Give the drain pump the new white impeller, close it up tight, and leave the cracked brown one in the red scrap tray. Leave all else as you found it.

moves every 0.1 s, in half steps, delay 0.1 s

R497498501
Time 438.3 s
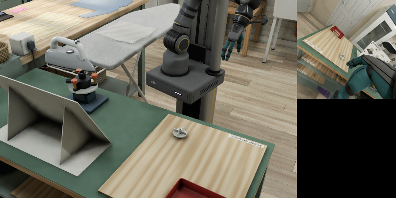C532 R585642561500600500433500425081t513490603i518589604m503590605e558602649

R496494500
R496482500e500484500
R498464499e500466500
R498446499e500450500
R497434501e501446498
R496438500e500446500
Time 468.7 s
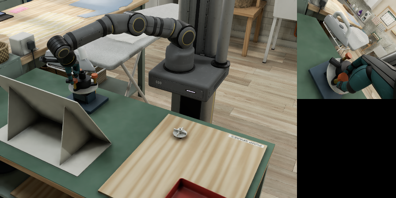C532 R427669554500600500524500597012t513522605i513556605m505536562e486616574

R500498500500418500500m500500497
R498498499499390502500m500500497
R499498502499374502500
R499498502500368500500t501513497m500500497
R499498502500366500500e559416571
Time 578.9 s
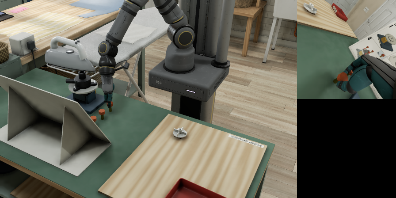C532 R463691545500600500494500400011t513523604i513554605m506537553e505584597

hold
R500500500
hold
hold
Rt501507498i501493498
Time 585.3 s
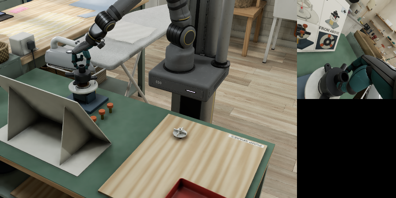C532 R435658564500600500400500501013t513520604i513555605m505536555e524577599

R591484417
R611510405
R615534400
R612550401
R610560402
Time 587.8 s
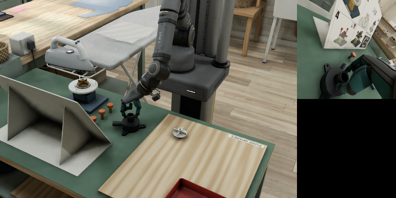C532 R485688520500600500400500501018t513517604i513558606m505537553e526585575

Rt500496500m500499506
Rt500498500m500499506
Rm500500505
Rm500500504
hold
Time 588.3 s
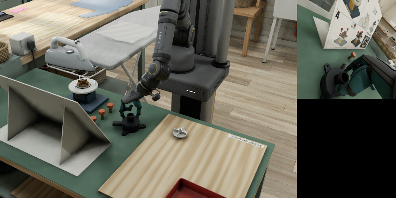C532 R485688519500600500400500501024t512514604i513564606m505536561e526585574

R499492502
R499478502
R492462507500504500500
R481448517500512500500
R457440535500528500500
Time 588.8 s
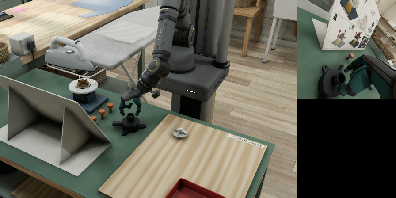C532 R484683520500600500400500503024t512514604i513564606m505536562e527583578

R432438558500546500500
R409442578500562500500
R397448588501572498500
R394454591501578498500
R393462593501578498500
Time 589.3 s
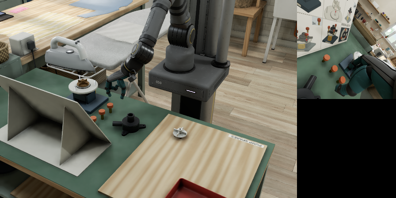C532 R466671536500600500411501545024t512514604i513564606m505536562e524581583

R392468594502578501500
R391472596502578501500
R392480594502578501500
R394488591500576500500
R408502580500568500500
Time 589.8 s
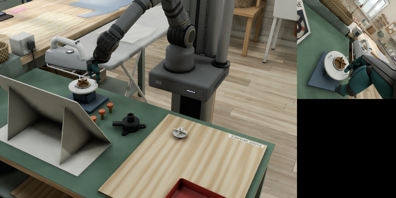C532 R444666556501600500450501586024t512514604i513564606m505536562e514586580

R427516563502554501500
R454520540502534501500
R477516520501518503500
R492506507499506502500
hold
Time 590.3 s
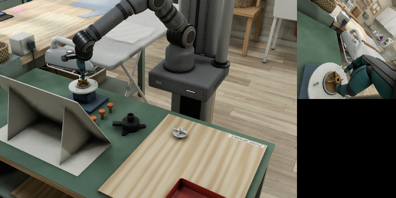C532 R434669565500600500474500597024t512514604i513564606m505536562e505592578

hold
hold
R499510497
R499520497500498500500
R501530498
R500532500
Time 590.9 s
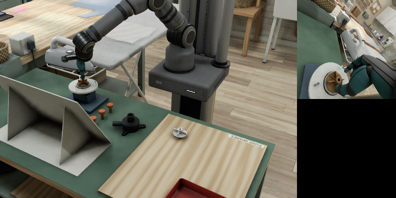C532 R434671565500600500473500596024t512514604i513564606m505536562e505592577

R500526500
R498518499
hold
R500504500
hold
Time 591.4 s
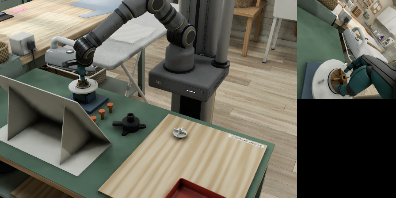C532 R434675564500600500473500596024t512514604i513564606m505536562e504594576

hold
hold
Rt500505500i499494500
hold
Rt500505500i500494500
Rt500504500i500493500
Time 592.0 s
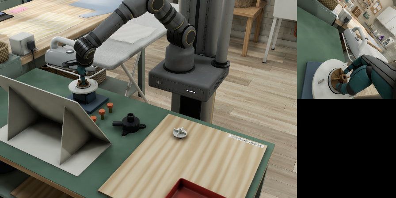C532 R434675565500600500473500596017t513518604i512559606m505536562e504593576

Rt500504500i500493500
Rt500504500i500493500
Rt500504500i501493500
Rt500504500i501493500
Rt500504500i500497499
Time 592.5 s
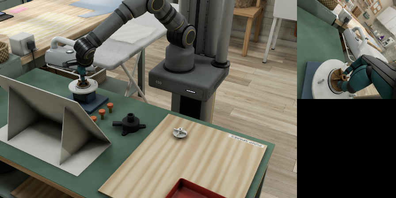C532 R434675565500600500473500596007t513524605i513551606m506536562e504593576

Rt500505500
Rt500501499i501494498
Rt501505498i502489497m500500499
Rt501508497i503485496m500500497
Rt501510497i503485495
R499494497m500500497
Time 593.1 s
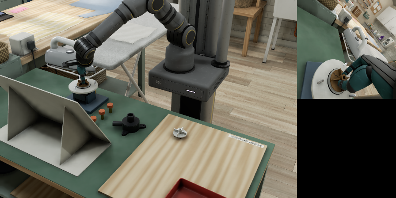C532 R434675565500600500473500596005t513525604i515549606m506536560e504593576

R499482497t501510497i501486495m500500497
R499472497
R500466496500498500500m500500497
R512464484500492500500
R533462465500482500500
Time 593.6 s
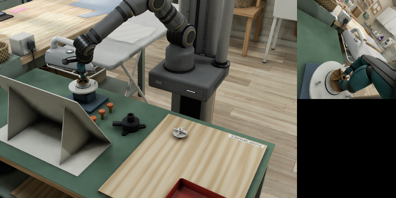C532 R434670564500600500472500596005t513525604i513548606m506536556e506592577

R558466439500466500500t501509498i502489496m500500498
R580474417500450500500t501506499i501493498e554464517
R591482400500434500500t501508498i501492497m500501498
R594488388500422500500t501510498i501491497
R590494383500414500500t501511497i502489496
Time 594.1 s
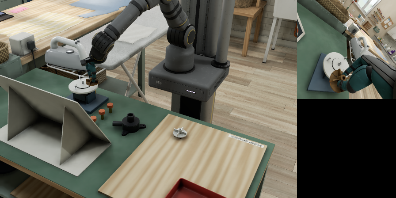C532 R450665547500600500439500579006t513524604i513548606m506537554e517585580

R583498378500410500500t501512497
R578502376500410500500t501508498i501492498
R574504371500410500500t501506499i501494499
R568506369498410499500i501493498m500500501
R563508366499410497500t501508498i502491497
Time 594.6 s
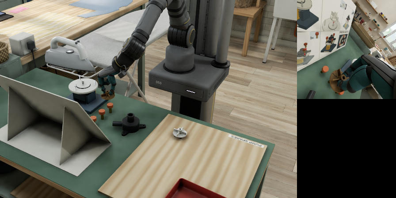C532 R467665520500600501403499524006t513524605i513548606m506537554e523583579

R556508362498412499500t501509498
R549512362498412499500t501511497i502490496
R546514360498410499500t501512497i501489496m500500499
R541516360498410499500t501513496i501488495
R538520358498410499500
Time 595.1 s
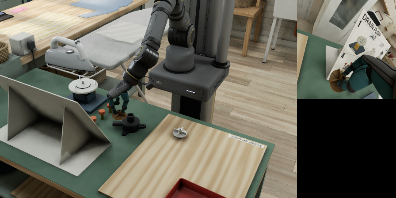C532 R478668490500600501409501459006t513524605i513547606m506537554e521588572

R531522357498410499500t501512497i502488496
R527528357498414499500t501511497m500500499
R524534358498422499500
R520542376496438500500
R514550402496454500500
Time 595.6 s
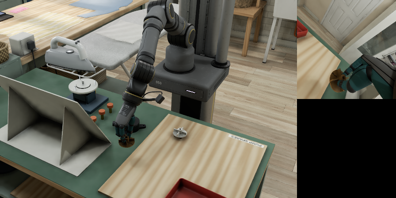C532 R485674460500600502448501414005t513525604i513548606m506537553e511607558

R505546438496472498500
R500530469498486499500
hold
Rt500508498i501491497
R497500501t500505499i501494498m500500501
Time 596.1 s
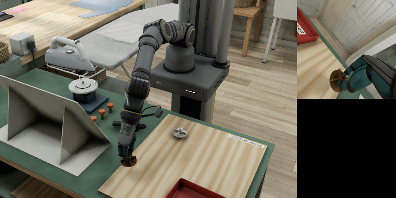C532 R486680452500600500459500409005t513525604i513548606m506537553e510618553

Rt500506499m500500502
B500503500
Rm500500502 B500513500
B500528500
B500542501
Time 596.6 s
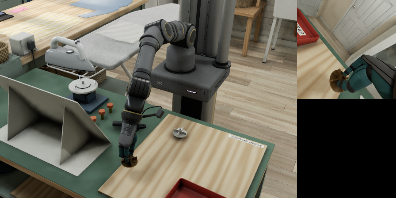C532 R488680451500600500459500409006t513524605i513548606m506537555e511618552

B500554501
B501561501
B501565501
B500563501
B500559500
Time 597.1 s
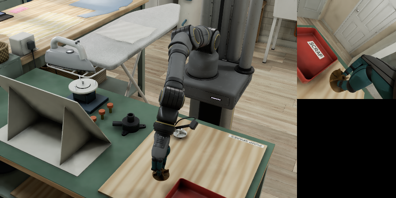C532 R517680435500600500460500409006t513524605i513548606m506537555e540618535

B500550500
B500539501
B500525501
hold
hold
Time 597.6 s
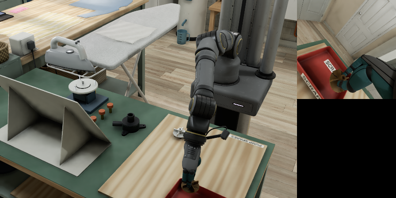C532 R533680426500600500460500409006t513524605i513548606m506537555e555618527

hold
hold
hold
hold
hold
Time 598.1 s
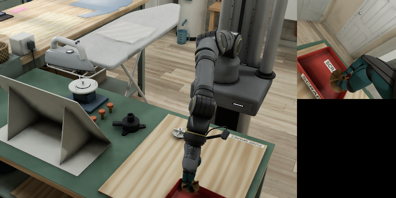C532 R532680426500600500460500408006t513524605i513548606m506537555e555618527

R499478502
R499460502
R497452501
hold
R498524499
R498576499
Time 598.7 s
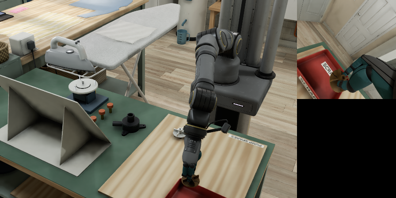C532 R532674426500600500460500409006t513524605i513548606m506537555e555616528

R497600501
R497590501
R499564502
R499546502
R500528500
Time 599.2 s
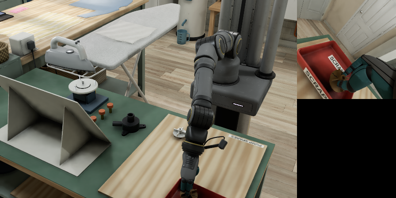C532 R531690426500600500460500408006t513524605i513548606m506537555e555623526

R500518500
R500508500
R499504502
hold
hold
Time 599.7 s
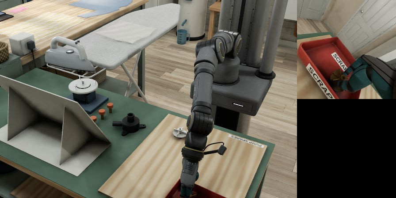C532 R532695426500600500460500408007t513524605i513549606m506537555e555625525

Rt500503499i500497499
Rt500499500i500499500
Ri500501500
Rt500498500i500501500
Rt500498500i500502500
Rt500497500i499503500
Rt500493500i499511499m500500502
Rt500496500i500509499m500501503
Rt500499500
Rt500502500i500502500m500500502
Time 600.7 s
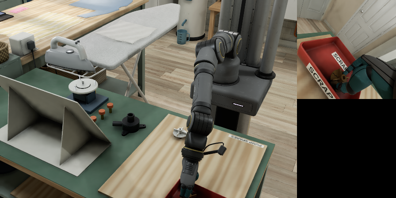C532 R532695426500600500460500408017t513517605i513557606m506538557e555625525

R499488502m500499503
R499474502m500499503
R498456513500498500500m499499503
R498442537500492500500
R498438572500484500500
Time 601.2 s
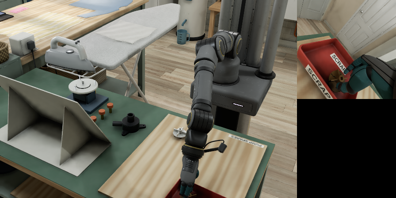C532 R532690427500600500460500408016t513519605i513560606m505537562e554619527

R498444615500474500500
R500458642500466500500
R499470657501462498500e446406634
R499482662501460498500e443434641
R499488662503460499500e440456647
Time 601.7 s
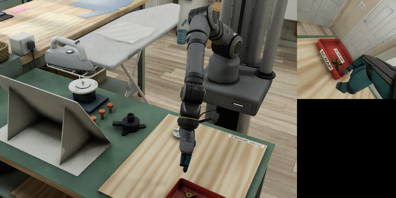C532 R531681452499600499480499402016t513519605i513559606m505537562e545597551

R501496663503458499500e443478650
R501500663503458499500
R500508660501458498500
R500516656501458498500
R499524635501464498500
